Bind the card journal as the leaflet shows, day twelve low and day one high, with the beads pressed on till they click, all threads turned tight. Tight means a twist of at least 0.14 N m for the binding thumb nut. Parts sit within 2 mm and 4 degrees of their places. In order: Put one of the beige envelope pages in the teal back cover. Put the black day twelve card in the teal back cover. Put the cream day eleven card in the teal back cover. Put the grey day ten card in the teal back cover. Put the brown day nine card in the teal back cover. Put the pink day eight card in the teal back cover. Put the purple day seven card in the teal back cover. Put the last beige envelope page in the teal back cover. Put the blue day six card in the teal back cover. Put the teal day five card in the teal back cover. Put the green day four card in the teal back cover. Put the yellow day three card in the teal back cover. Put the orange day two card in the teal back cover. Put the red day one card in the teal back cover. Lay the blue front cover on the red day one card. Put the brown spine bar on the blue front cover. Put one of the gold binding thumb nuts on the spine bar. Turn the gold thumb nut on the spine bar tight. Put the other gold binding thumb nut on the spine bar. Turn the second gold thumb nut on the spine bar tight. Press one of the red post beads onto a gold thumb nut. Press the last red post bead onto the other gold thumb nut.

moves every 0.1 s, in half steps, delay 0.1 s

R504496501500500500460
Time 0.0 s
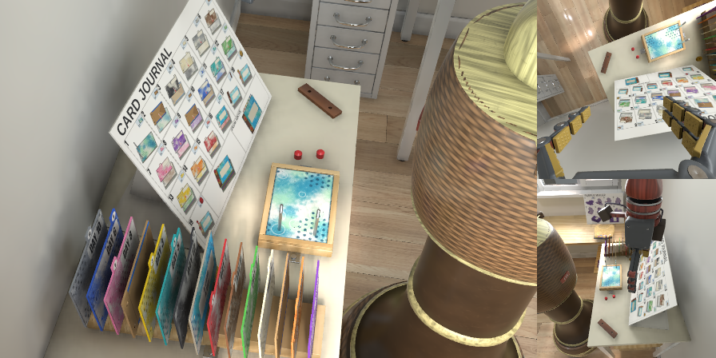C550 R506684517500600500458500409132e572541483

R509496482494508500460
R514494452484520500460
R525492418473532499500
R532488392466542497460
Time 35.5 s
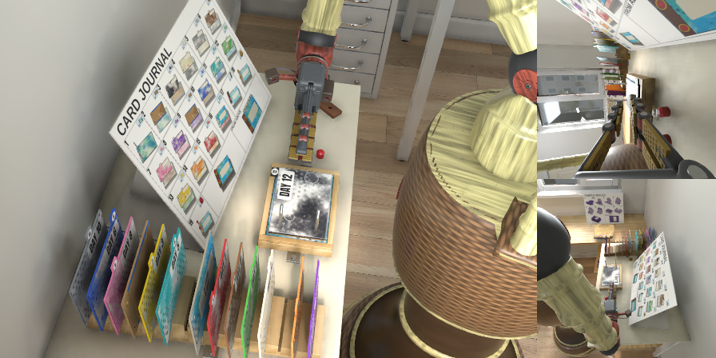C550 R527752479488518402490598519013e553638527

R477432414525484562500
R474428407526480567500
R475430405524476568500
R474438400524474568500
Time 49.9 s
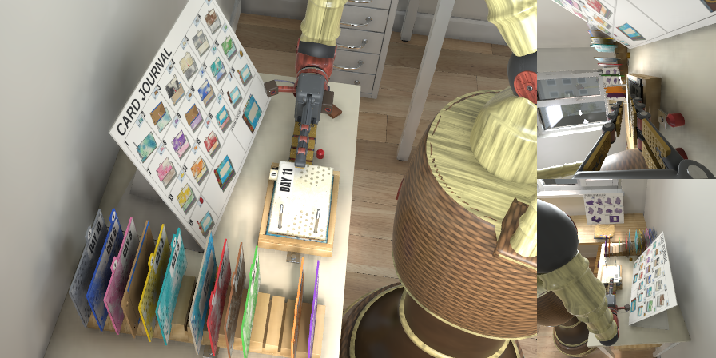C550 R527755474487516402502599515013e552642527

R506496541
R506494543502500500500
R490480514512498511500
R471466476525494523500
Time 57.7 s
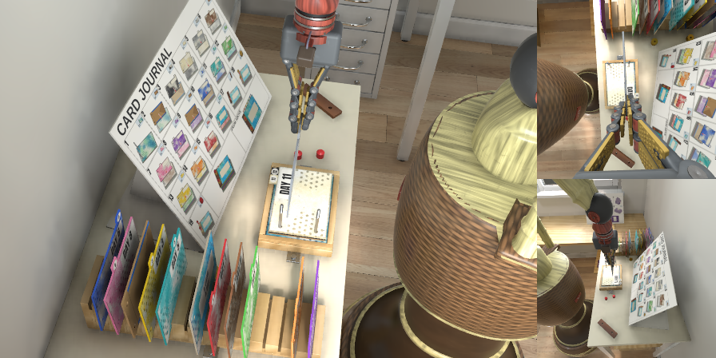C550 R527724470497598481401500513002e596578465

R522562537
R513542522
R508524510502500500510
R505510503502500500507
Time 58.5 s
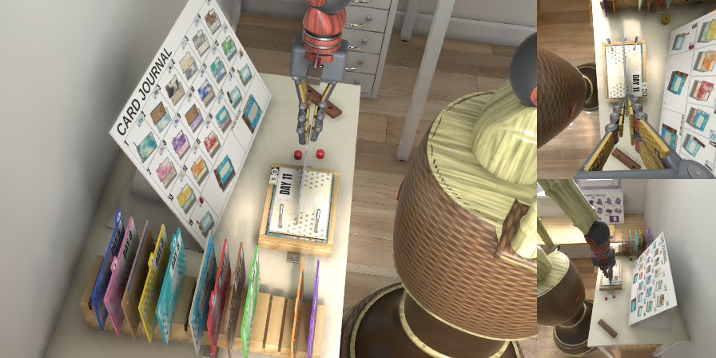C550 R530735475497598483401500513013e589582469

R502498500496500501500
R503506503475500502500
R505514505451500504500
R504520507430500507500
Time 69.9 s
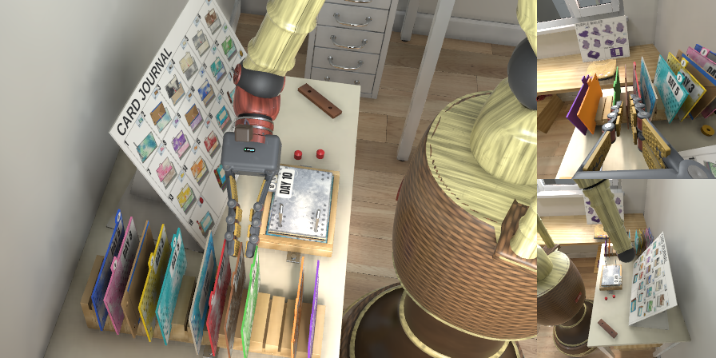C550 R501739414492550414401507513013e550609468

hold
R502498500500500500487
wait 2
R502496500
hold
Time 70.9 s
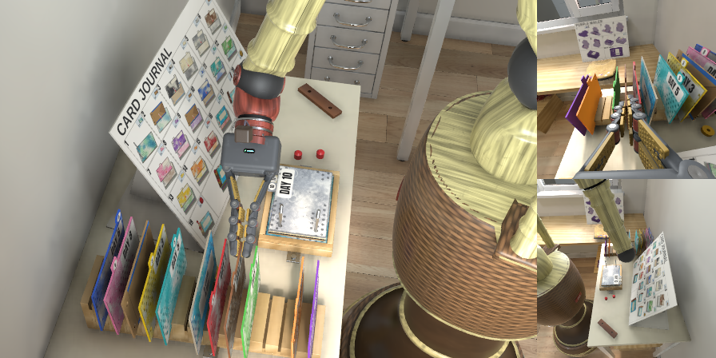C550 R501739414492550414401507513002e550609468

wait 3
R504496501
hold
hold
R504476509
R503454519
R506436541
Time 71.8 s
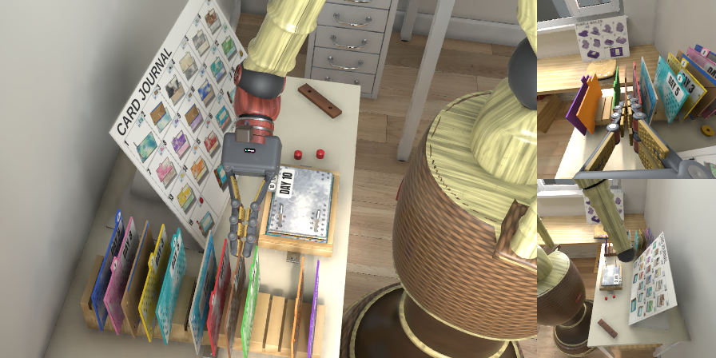C550 R501736415492550414401507513002e553606469

R509428560500500502500
R513426580
R516428591499498504500
R520430598499498504500
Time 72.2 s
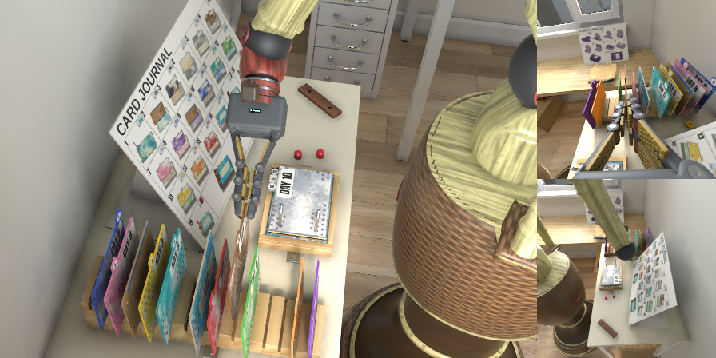C550 R503722428491550414401506514002e563597475

R524434599499498504500
R536452594499498504500
R549474591501498504500
R562504588
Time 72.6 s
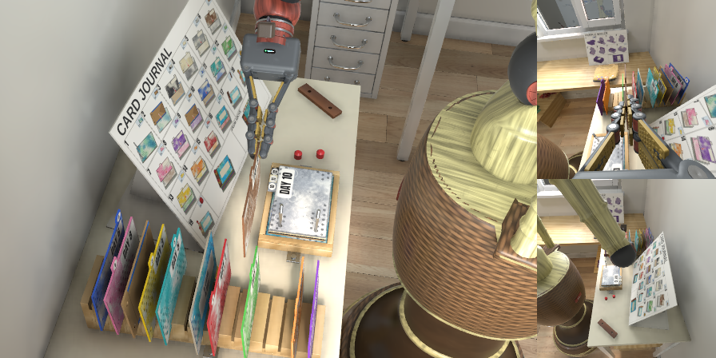C550 R509711449489550414401502514002e573592483

R569528586501498502500
R570548580500498502500
R566556575
R553566567
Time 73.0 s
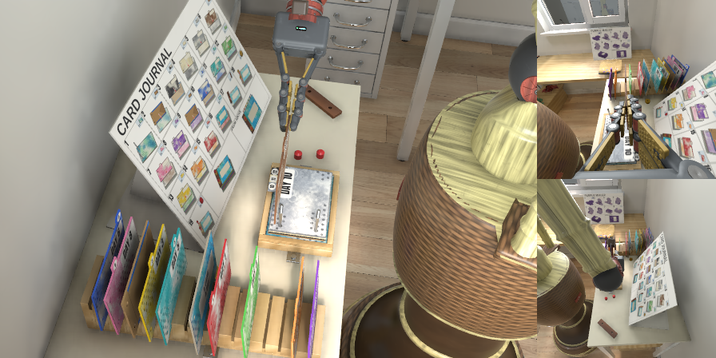C550 R523718466488549414401500514002e575596494

R541572558502498500500
R526568542
R518556527
R509538513
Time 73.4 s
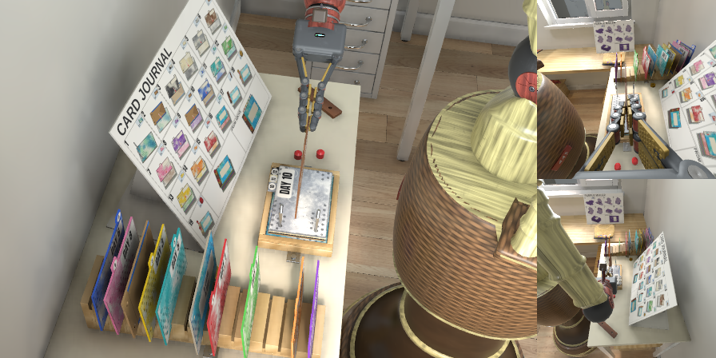C550 R530732477489549414401500513002e571605505

R505524505502500500510
R502510500502500500507
hold
R500496498500500500500
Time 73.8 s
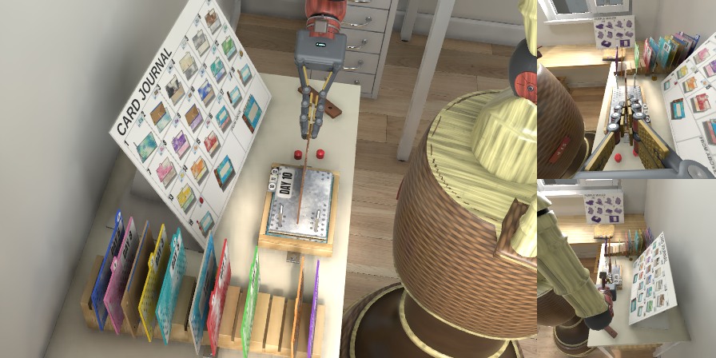C550 R530737479489550414401500513002e570607507

hold
hold
R502500500498500501500
R502506500483500502500
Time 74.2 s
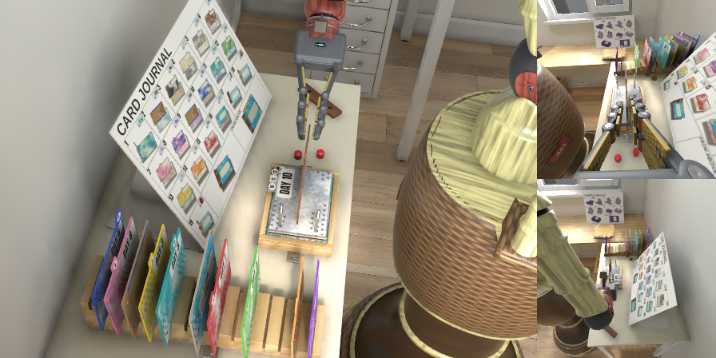C550 R530737479489550414401500513013e570608508

R502514500466500504500
R501524502451500506500
R501526502447502507500
R504522501451502506500
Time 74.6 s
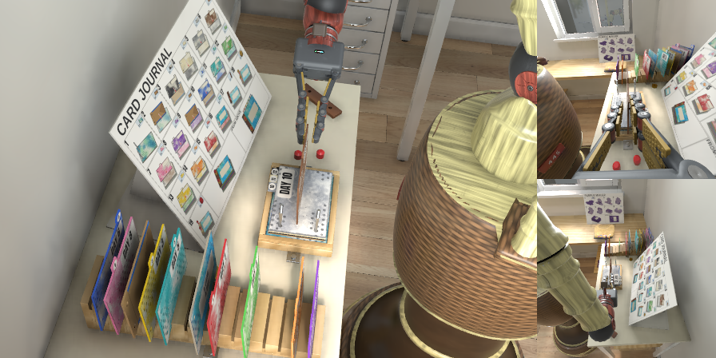C550 R530741479488526404401500513013e562628522

R504516499461500507500
R503510497474500504500
R501504496487502503487
R500500498496502501500
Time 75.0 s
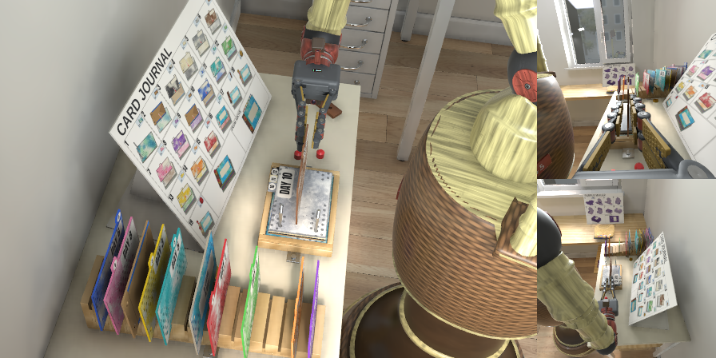C550 R531744480487501401401500513013e557643528

R502498499
hold
hold
hold
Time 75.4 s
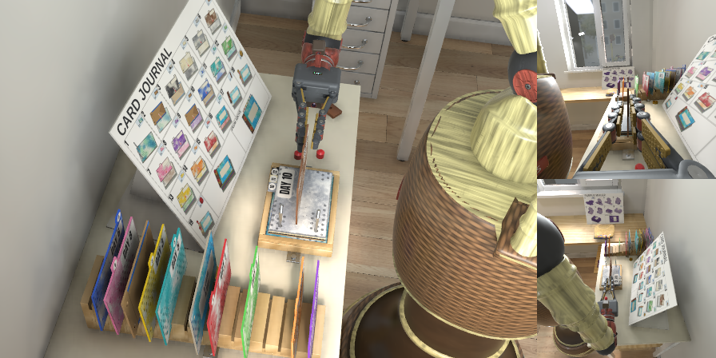C550 R531744480487500401401500513005e558643528

hold
hold
hold
hold
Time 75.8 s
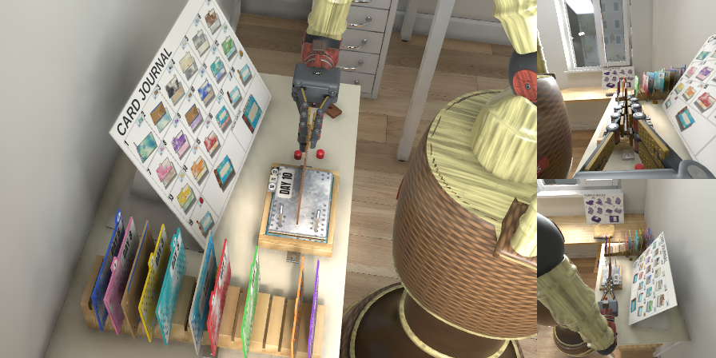C550 R531744480487500401401500513002e558643528

hold
hold
R499498496
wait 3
R500490498499500487500
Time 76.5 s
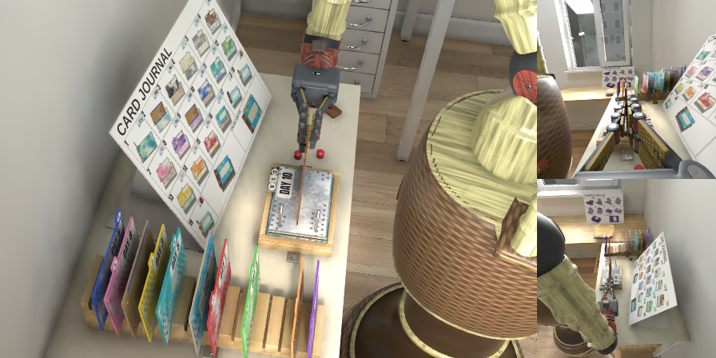C550 R530744479487500401401500513002e557643528

R500482498499500471500
R499478498499502446500
R499480498498502427500
R496482499497504415500
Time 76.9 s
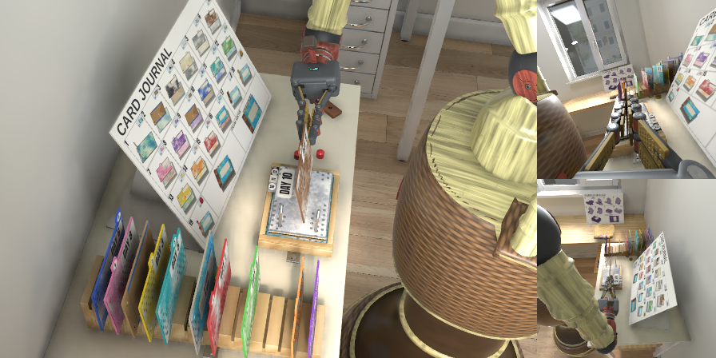C550 R530741479487504401407535514002e558638527

R496482499496504410500
R496482499497506408500
R496484499497508408500
R497484497497510408500
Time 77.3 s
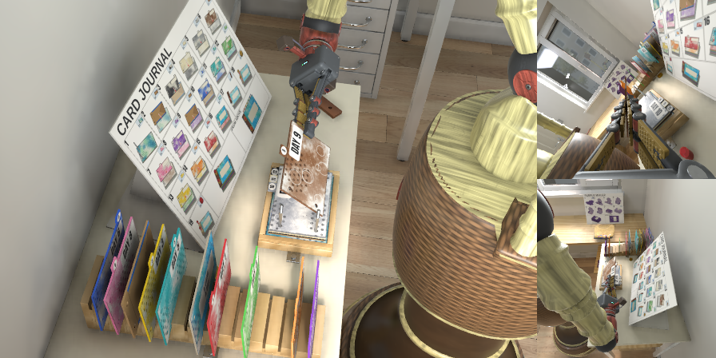C550 R529738479487510401449584515002e558631525

R497484495498512413500
R497488489499510432500
R496496483500506452500
R498500477498502475500
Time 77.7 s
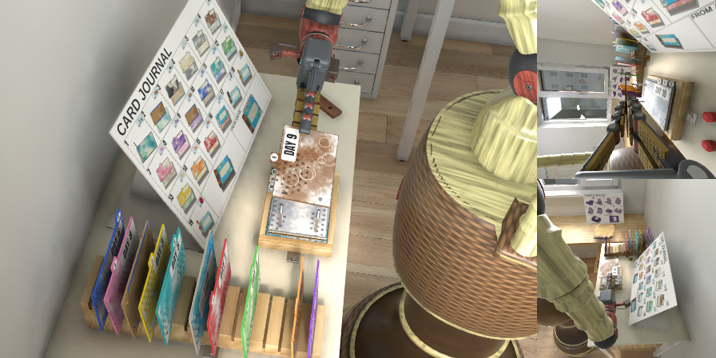C550 R528736477487515402497599516002e558626523

R498502477499502489500
R500502485
hold
hold
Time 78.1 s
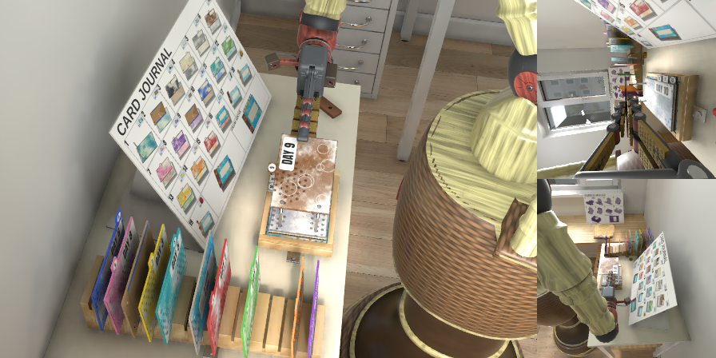C550 R527737474487515402502599515002e557626522

R502496499
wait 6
R500502500
R500506500
R500512500
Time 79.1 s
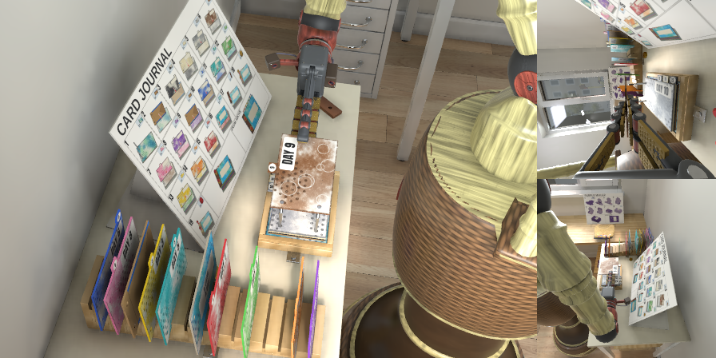C550 R527738474487515402502599515002e556627522

R502514500
R502516499
R502514499
hold
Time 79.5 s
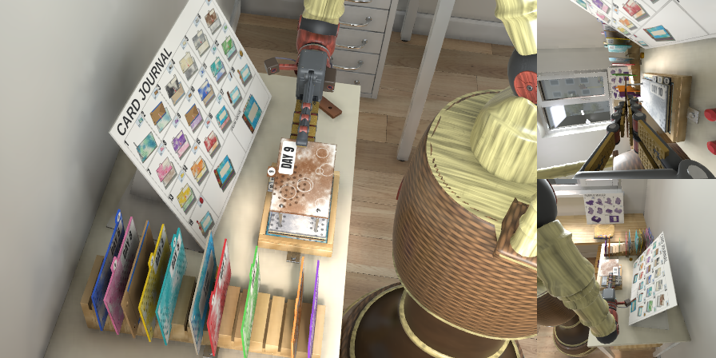C550 R527741474487515402502599515002e555630523

hold
hold
R502514499
R500532498
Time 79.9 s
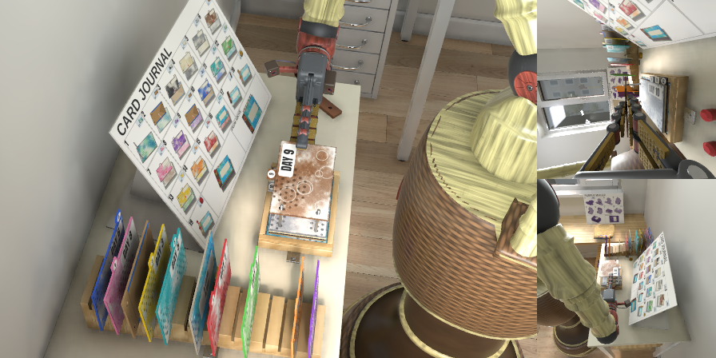C550 R527742474487515402502599515002e555631524

R500544498
R500546498
R502536499502500500500
R502520499502500500510
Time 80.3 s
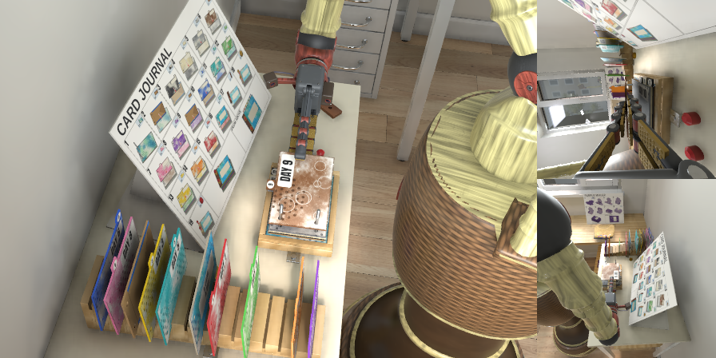C550 R527752474487515402502599514002e552640526

R502506499502500500507
hold
hold
hold
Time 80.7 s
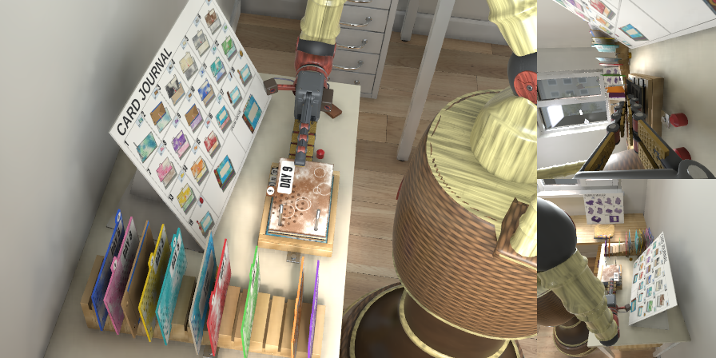C550 R527753474487515402502599515003e552641526

hold
hold
hold
R503498511
R506498526
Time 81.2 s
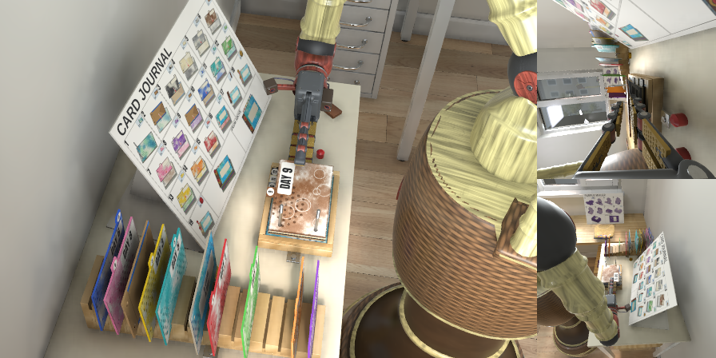C550 R527753474487515402502599515013e552641527

R506496541
R504494542
R491482512509498506500
R472466474517494515500
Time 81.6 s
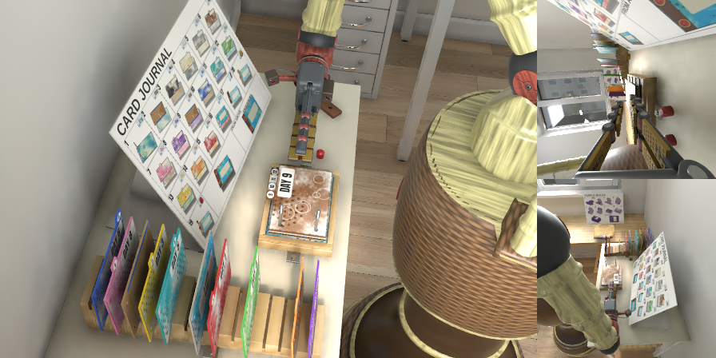C550 R528753482487516402501599516013e555640529

R450446444525492523500
R442438429528490526500
R436430428532488529500
R434430427532484529500
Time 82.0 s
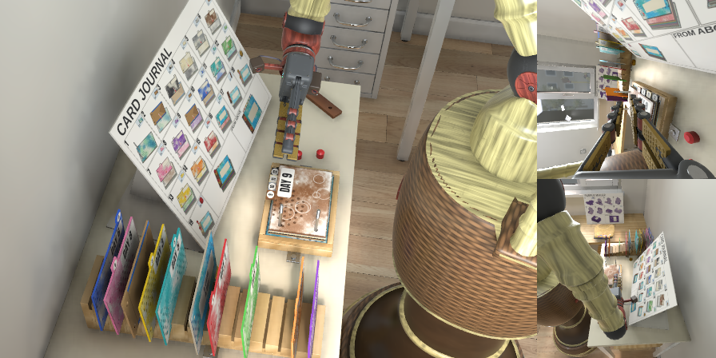C550 R517742471489531406484593533013e553620510

R434430427533482531500
R433434425537478532500
R431438424542472536500
R426444425546466539500
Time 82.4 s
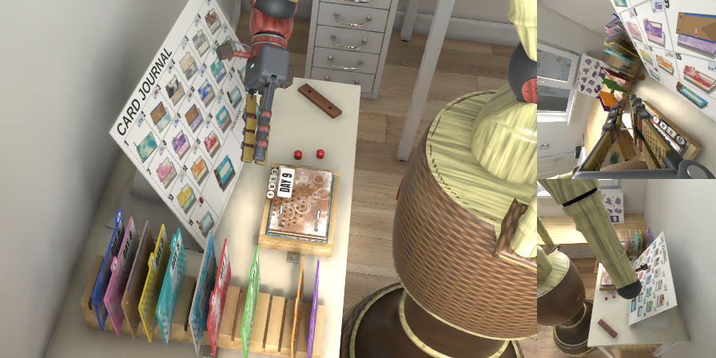C550 R503729455493553415459576551013e557601487

R419452428548460539500
R412456432548456537500
R410462434547452533500
R407466435548450529500
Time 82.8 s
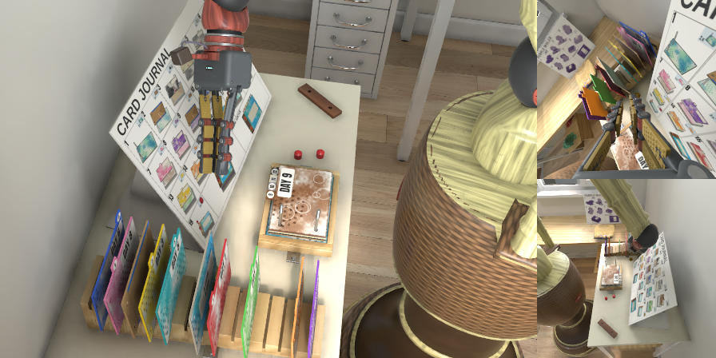C550 R485720440498578437427542554013e560592468

R406476433547446525500
R408484431545446520500
R417496435538450514500
R431504445531458510500
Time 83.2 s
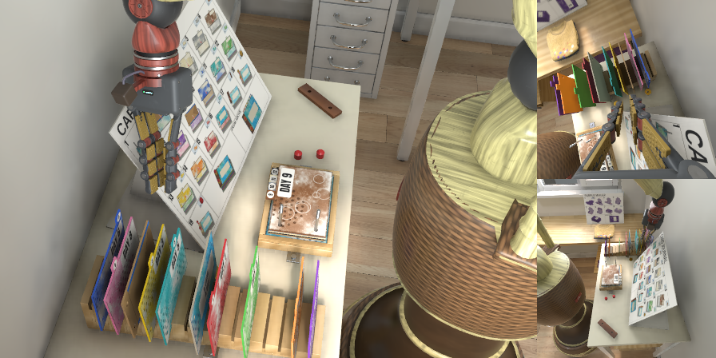C550 R466716425504594467406514530013e551596452

R458510462521472507500
R480512480511484505500
R497506495
hold
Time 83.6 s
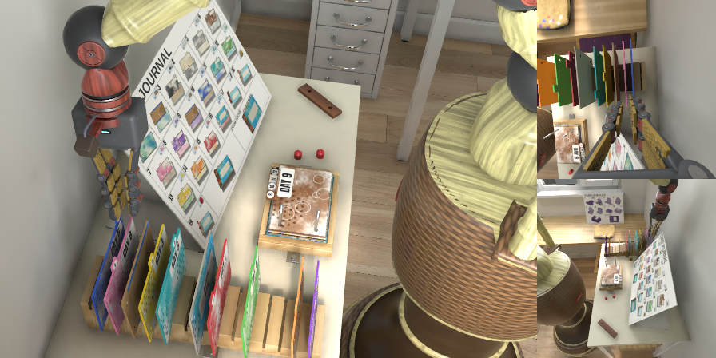C550 R457719418505598482401508513013e545601446

hold
R504498501500500500500
hold
hold
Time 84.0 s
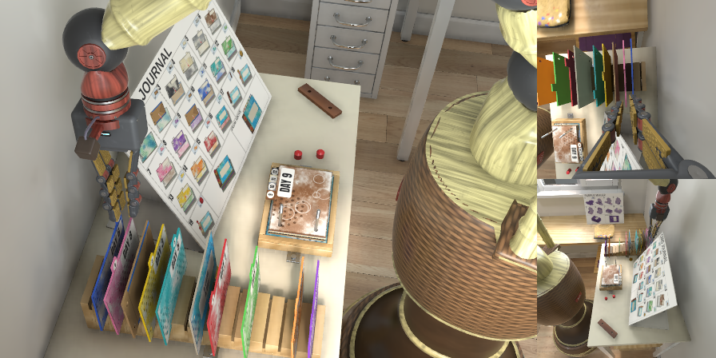C550 R457719418505598482401508513013e545601446

hold
hold
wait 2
R494478500508500502500
R488462499517500504500
